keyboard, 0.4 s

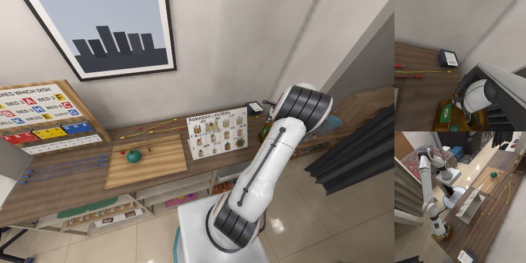R 515 646 698, 0 100 1, 43 -1 90, 7, tips 25 51 177, 29 84 178, 6 75 176, -14 59 88, -31 59 79. Base. Head -15 48. Camera 1597, 0 74 67, 100 0 0

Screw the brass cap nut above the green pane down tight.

> z8 thumb -1 -23 5 index 4 14 3 middle -6 10 3
